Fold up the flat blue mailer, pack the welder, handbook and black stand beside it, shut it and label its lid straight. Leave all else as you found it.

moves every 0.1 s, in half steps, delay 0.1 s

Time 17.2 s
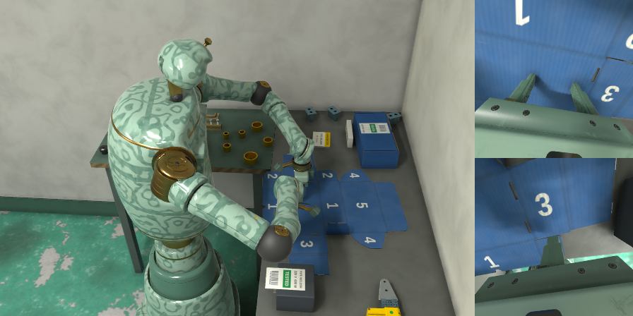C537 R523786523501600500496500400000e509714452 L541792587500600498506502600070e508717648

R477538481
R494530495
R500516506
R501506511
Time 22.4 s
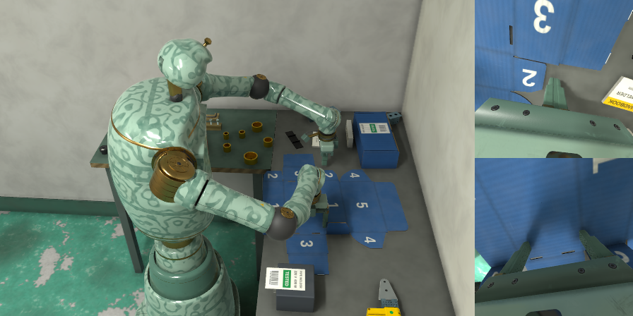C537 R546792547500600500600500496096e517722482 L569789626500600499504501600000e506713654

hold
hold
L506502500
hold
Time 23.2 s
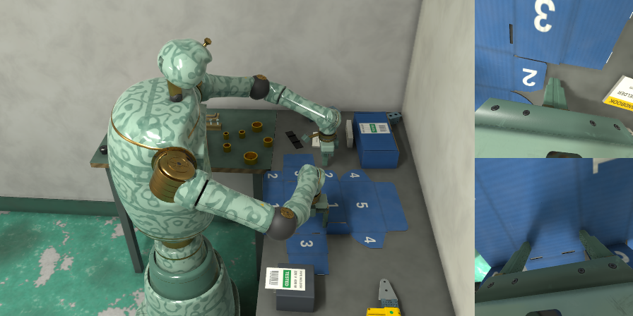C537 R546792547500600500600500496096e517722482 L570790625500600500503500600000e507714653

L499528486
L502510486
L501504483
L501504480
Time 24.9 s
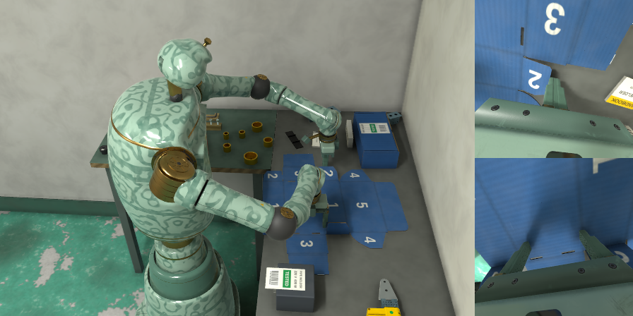C537 R546792547500600500600500496096e517722482 L569785620500600501503499600000e508711652

L501476462
L502484454
L503494447
L503500444
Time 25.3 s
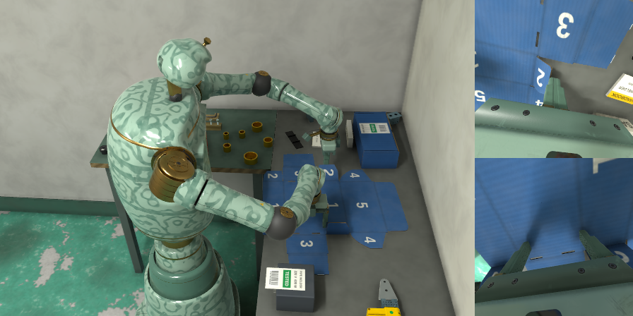C537 R546792547500600500600500496096e517722482 L569780612500600500503500600000e510709650

L503502444
L501512446
L502524449
L502536457
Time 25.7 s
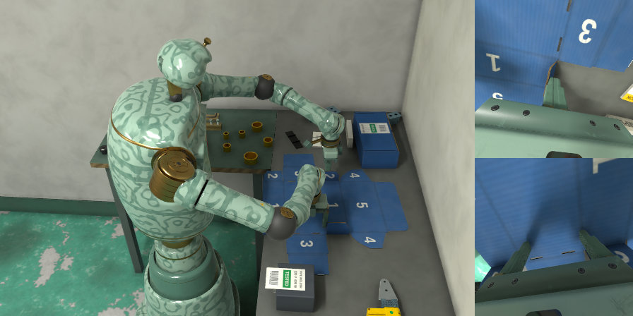C537 R546792547500600500600500496096e517722482 L569782602500600500503500600000e513711643

L502542467500500500500
L500544479
L500536487
L498504487
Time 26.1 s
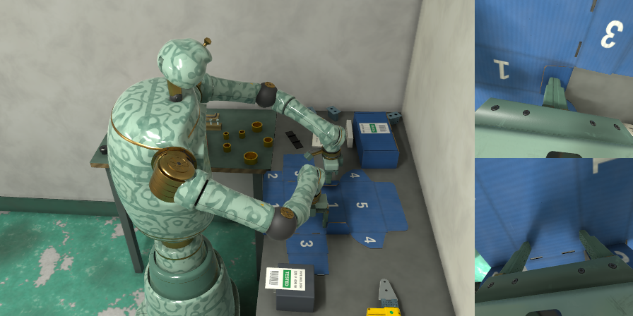C537 R546792547500600500600500496096e517722482 L569790596500600500503500600000e513715637

L490466484
L472446487
L452448498
L431468520
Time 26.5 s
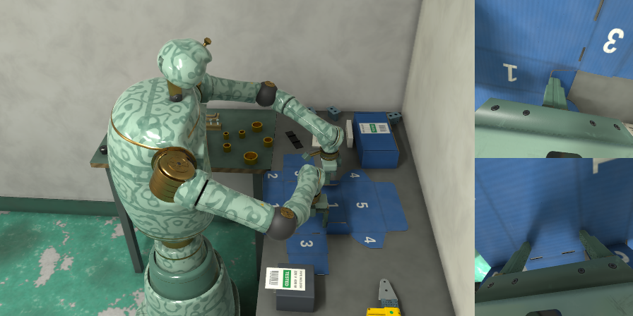C537 R546792547500600500600500496096e517722482 L564783593501600500503500600000e513710643

L414490539
L408508558
L410516568
L414524576
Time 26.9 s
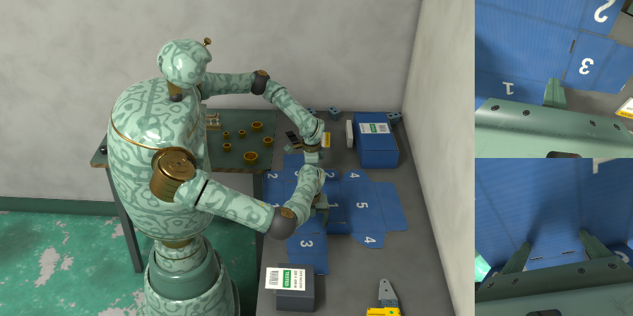C537 R546792547500600500600500496096e517722482 L544781604501600500503500600000e503709661

L418526580
L420528582
L425528575
L442534559
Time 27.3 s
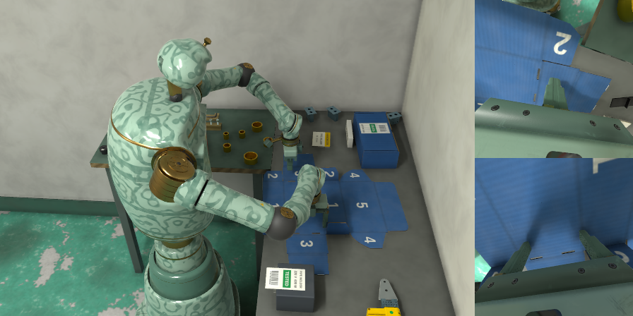C537 R546792547500600500600500496096e517722482 L530785618501600500503500600000e487709676

L461538540
L480538520
L493532505
L501518493
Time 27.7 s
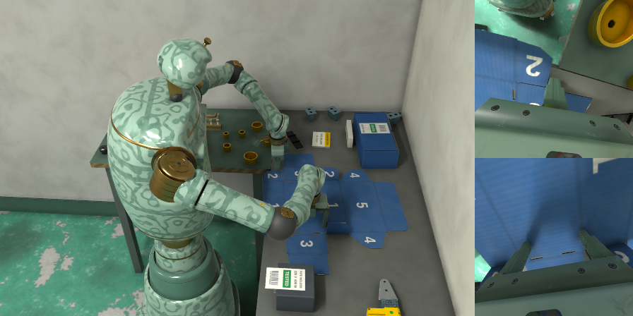C537 R546792547500600500600500496096e517722482 L522793625500600500503500600000e482711679

L502508488e512500492
L503508481
L501508477
L503508481
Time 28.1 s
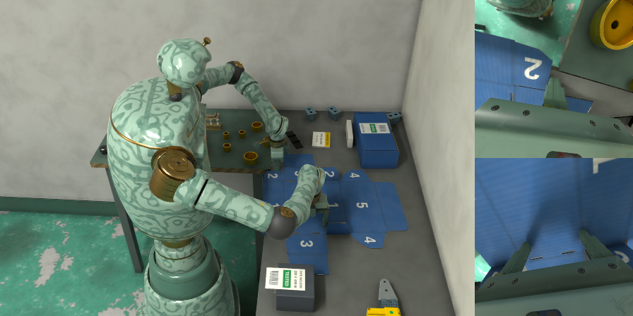C537 R546792547500600500600500496096e517722483 L522793624500600502503498600000e484710678

hold
hold
L501506483
L501504483
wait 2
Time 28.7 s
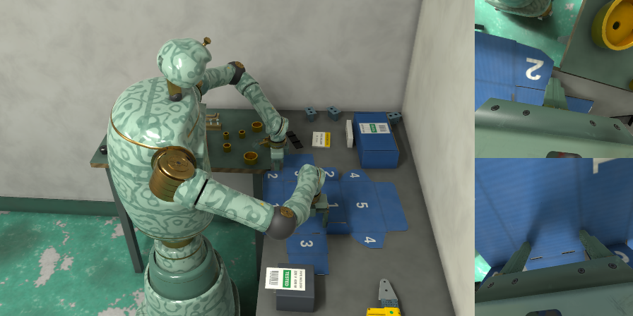C537 R546792547500600500600500496096e517722482 L522793624500600502503498600000e484710677

L502494488
L502484491
L505472491
L505464485
L505462478
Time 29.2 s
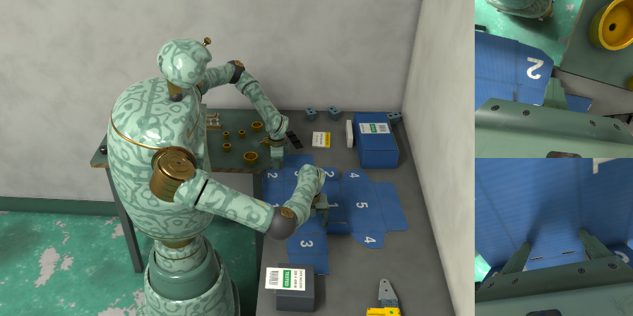C537 R546792547500600500600500496096e517722482 L522788623500600501503499600000e484708678

L505464473
L504470467
L506476463
L505484454
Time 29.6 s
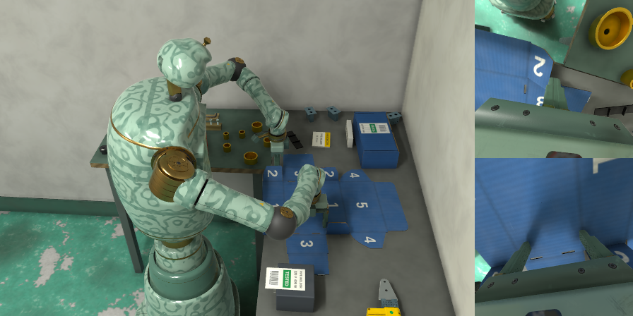C537 R546792547500600500600500496096e517722482 L522781619500600501503499600000e486706677

L504492449497502500500
L503498444497516500500
L503502444498530499500
L501514446500538500500
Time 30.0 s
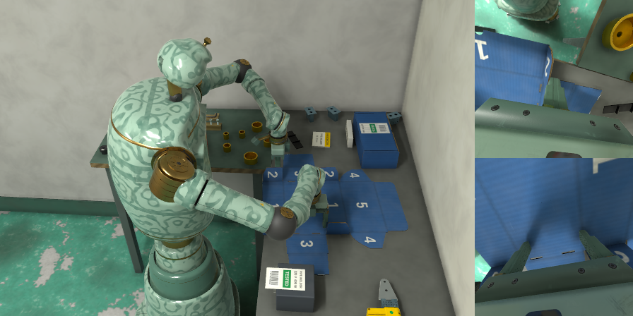C537 R546792547500600500600500496096e517722482 L522780609500600500510500599000e493708672

L502524449500540500500
L502534457499540502500
L502540467499536502500
L501544477500524500500
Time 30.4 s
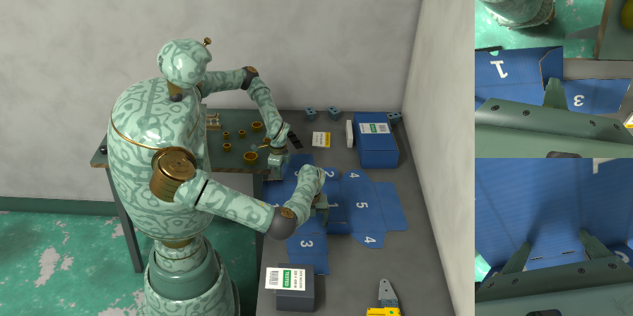C537 R546792547500600500600500496096e517722482 L522786599500600500540500592000e498713665

L500538484500510500500
L500510484500510500500
L498482480500520500500
L496464471499530502500
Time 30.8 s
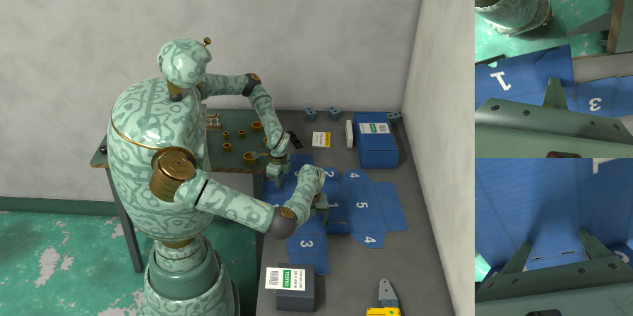C537 R546792547500600500600500496096e517722482 L521789596501600500548499588000e500715661

L498456469500536500540
L499466470500540497540
L498480472500540494540
L498496475498538493540
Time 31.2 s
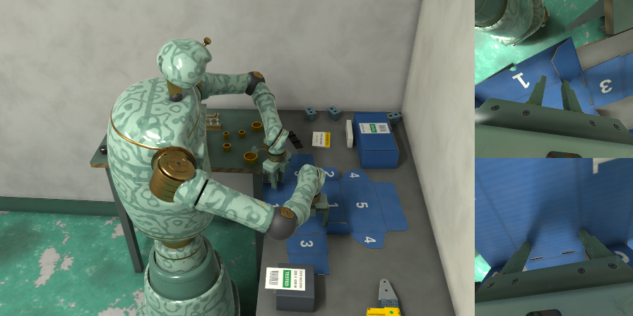C537 R546792547500600500600500496096e517722483 L520782589502600500569499572054e503713658

L498504477498540490540
L497508479496540489520
L497508479496538489500
L498508477496538489500
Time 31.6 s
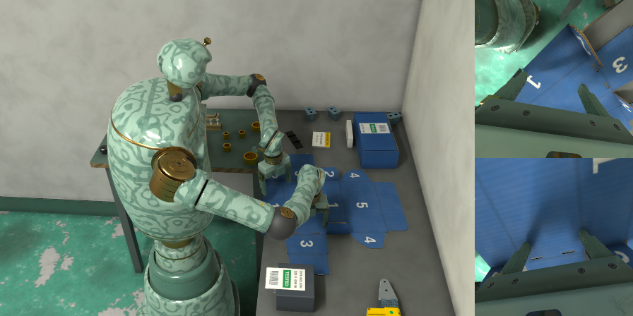C537 R546792547500600500600500496096e517722482 L519782584510599495588493547101e503715657

L498510477499538489500
L497510479499538489500
L497510479496538489500
L497510479496538489500
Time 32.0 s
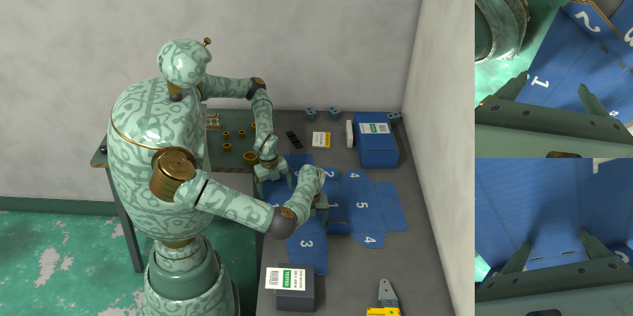C537 R546792547500600500600500496096e517722482 L518784579517598490597485521101e502718656

L498514480498534490500
L500524484498526493500
L502536488498518496500
L504540495
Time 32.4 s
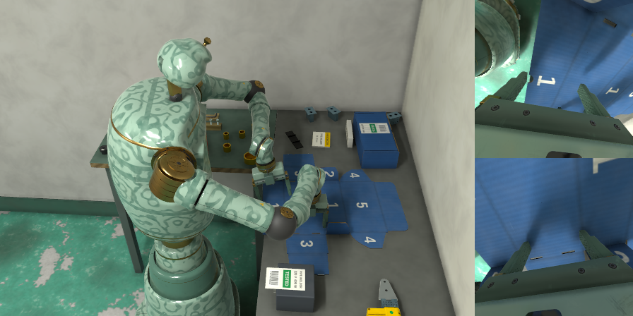C537 R546792547500600500600500496096e517722482 L517789576520597485598480502101e501722655

L506538500
L516524500
L524508500
L520500501
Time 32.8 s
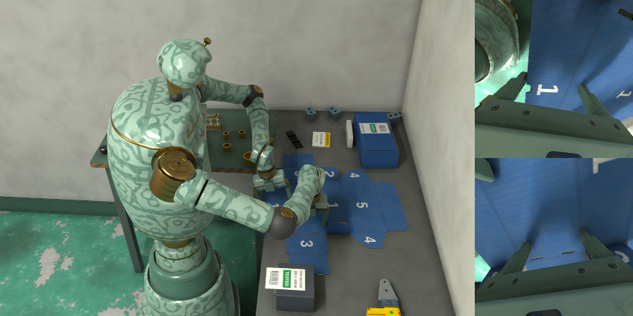C537 R546792547500600500600500496096e517722482 L519794576519597484598480500102e500724654

L516498500
hold
hold
L510486498
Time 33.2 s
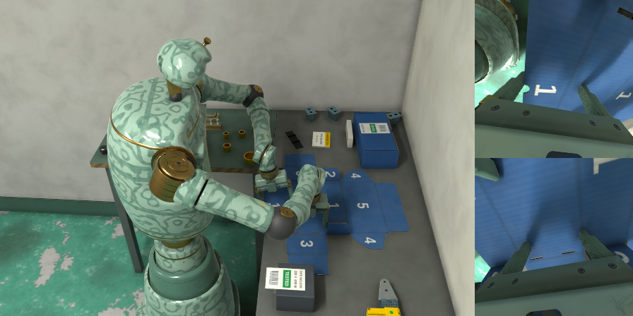C537 R546792547500600500600500495095e517722483 L520794576519597484598481500101e500724654

L510472498
L514460499
L520452498
L528450498
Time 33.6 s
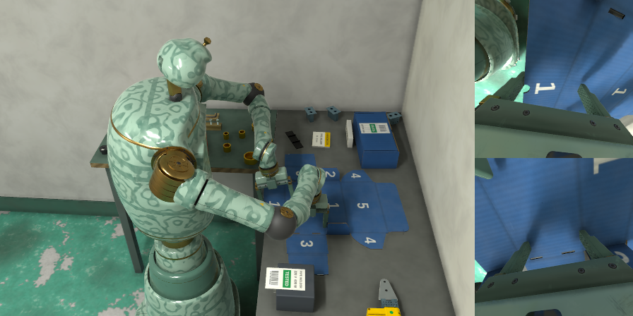C537 R546792547500600500600500495095e517722483 L521787576519597484598480500101e502720655

L535450499
L544458498500500506500
L549468497500500513500
L559478498499500520500
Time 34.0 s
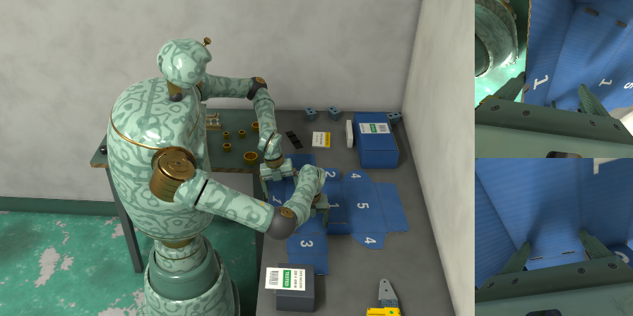C537 R546792547500600500600500495095e517722483 L526779575516597485599483499101e506714654

L562496498499502523500
L555536500500502521500
L540576502500502518500
L520584504500502518500
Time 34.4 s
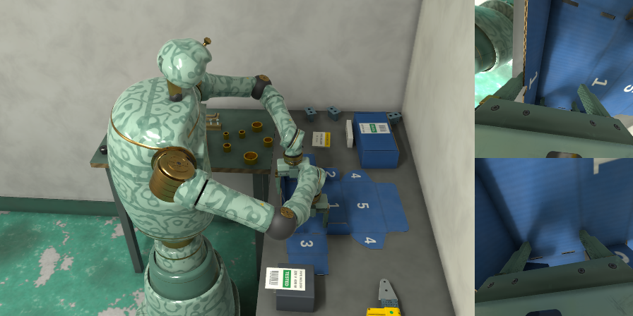C537 R546792547500600500600500495095e517722483 L537783575500599484600499497101e509716648

L506570502500502518500
L502540501500502513500
hold
hold
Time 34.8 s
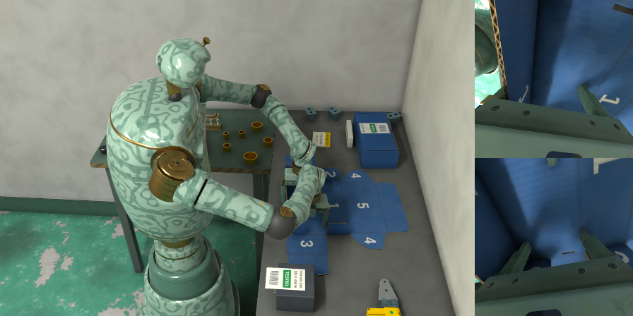C537 R546792547500600500600500495095e517722483 L538791575493599484600507496100e509719645

hold
L500530500
L500532500
hold
